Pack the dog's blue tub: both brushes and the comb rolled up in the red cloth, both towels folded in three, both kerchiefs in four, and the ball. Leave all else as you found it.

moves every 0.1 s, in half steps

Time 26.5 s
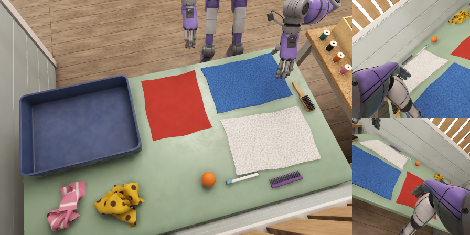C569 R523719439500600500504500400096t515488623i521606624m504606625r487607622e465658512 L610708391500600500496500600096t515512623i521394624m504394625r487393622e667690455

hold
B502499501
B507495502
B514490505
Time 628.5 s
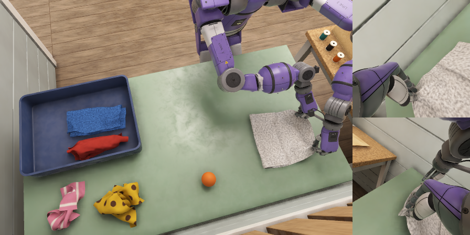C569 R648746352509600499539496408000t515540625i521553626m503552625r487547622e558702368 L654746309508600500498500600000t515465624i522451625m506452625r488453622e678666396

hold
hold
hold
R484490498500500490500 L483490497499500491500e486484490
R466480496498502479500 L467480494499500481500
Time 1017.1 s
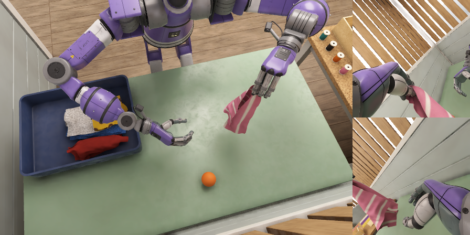C569 R514710322589524539540500408038t515520624i521573625m504574625r487573622e401681365 L565656332475581447553557563000t516455625i522446626m503453626r487453622e629666425

L498500501492514481500
L498500501492514481500
L498500501494514480500e498492489
L500500500494514477500
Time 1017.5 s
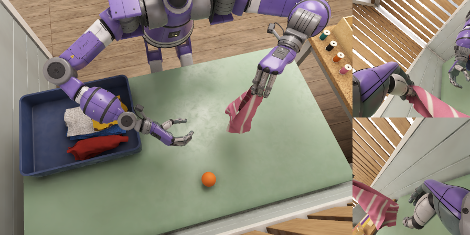C569 R514710322589524539540500408038t515520624i521573625m504574625r487573622e401681365 L565656332480581444565553554000t516455625i522446626m503453626r487453622e628666423

L500500500493512478500
L497500499494512480500
L498500501495514479500
L498500501495514479500
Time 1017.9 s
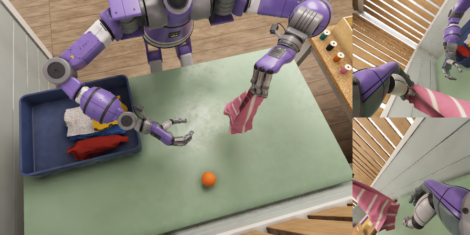C569 R514710322589524539540500408038t515520624i521573625m504574625r487573622e401681365 L565656332489581442579542544000t516455625i522445627m503453626r487453622e628665420

L498500501495514479500
L498500501496512476500
L497500499497512478500
L497500499495514479500
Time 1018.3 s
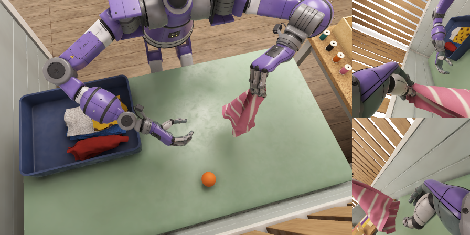C569 R514710322589524539540500408038t515520624i521573625m504574625r487573622e401681365 L565656332496580440589530534000t516455625i522445627m503453626r487453622e626664416

L500500500495514479500
L500500500497512481500
L498500501498506487500
L498500501
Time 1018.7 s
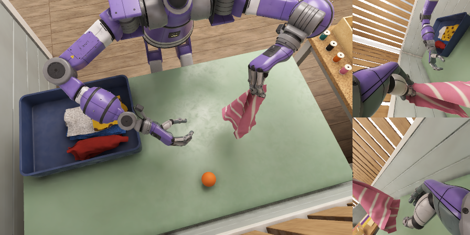C569 R514710322589524539540500408038t515520624i521573625m504574625r487573622e401681365 L565656332502578438595518526000t516454625i522445627m503453626r487453622e625662413

hold
hold
hold
hold
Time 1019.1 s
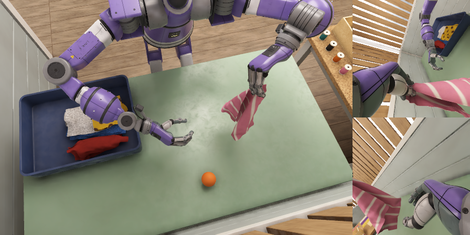C569 R514710322589524539540500408038t515520624i521573625m504574625r487573622e401681365 L565656332502578438595518526000t516454625i522445627m503453626r487453622e625662413

hold
hold
hold
hold
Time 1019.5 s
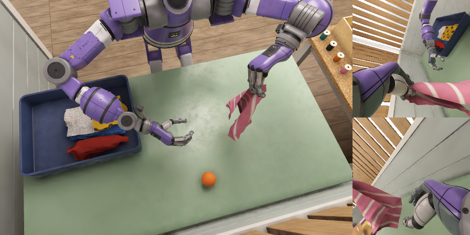C569 R514710322589524539540500408038t515520624i521573625m504574625r487573622e401681365 L565656332502578438595518526000t516454625i522445627m503453626r487453622e625662413

hold
hold
hold
hold
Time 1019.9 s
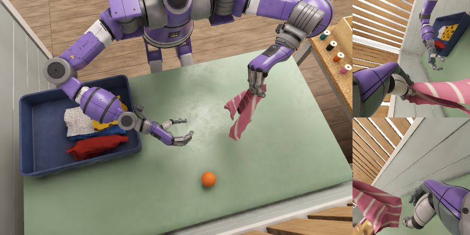C569 R514710322589524539540500408038t515520624i521573625m504574625r487573622e401681365 L565656332502578438595518526000t516454625i522445627m503453626r487453622e625662413

hold
hold
hold
hold
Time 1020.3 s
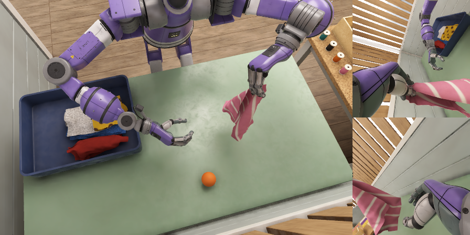C569 R514710322589524539540500408038t515520624i521573625m504574625r487573622e401681365 L565656332502578438595518526000t516454625i522445627m503453626r487453622e625662413

hold
hold
hold
hold
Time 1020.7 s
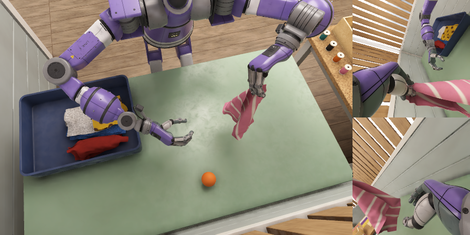C569 R514710322589524539540500408038t515520624i521573625m504574625r487573622e401681365 L565656332502578438595518526000t516454625i522445627m503453626r487453622e625662413

hold
hold
hold
hold
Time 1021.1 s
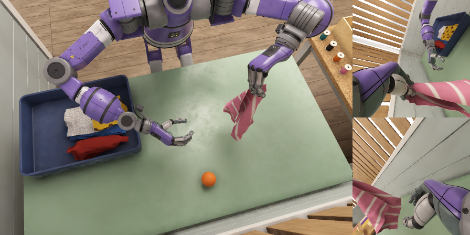C569 R514710322589524539540500408038t515520624i521573625m504574625r487573622e401681365 L565656332502578438595518526000t516454625i522445627m503453626r487453622e625662413

hold
hold
hold
hold
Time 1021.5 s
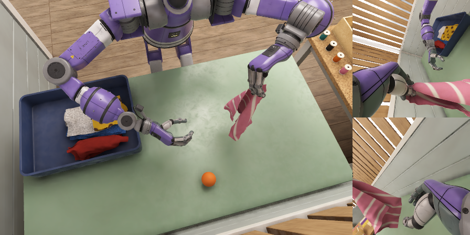C569 R514710322589524539540500408038t515520624i521573625m504574625r487573622e401681365 L565656332502578438595518526000t516454625i522445627m503453626r487453622e625662413

hold
hold
hold
hold
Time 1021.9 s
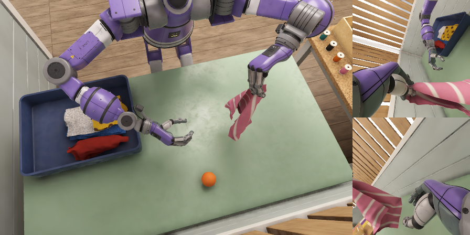C569 R514710322589524539540500408038t515520624i521573625m504574625r487573622e401681365 L565656332502578438595518526000t516454625i522445627m503453626r487453622e625662413

hold
hold
hold
hold
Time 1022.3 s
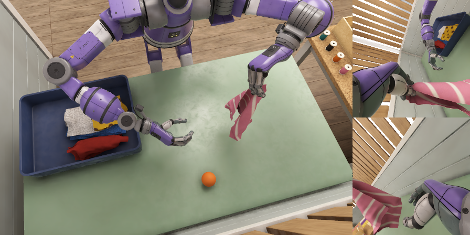C569 R514710322589524539540500408038t515520624i521573625m504574625r487573622e401681365 L565656332502578438595518526000t516454625i522445627m503453626r487453622e625662413

hold
hold
hold
hold
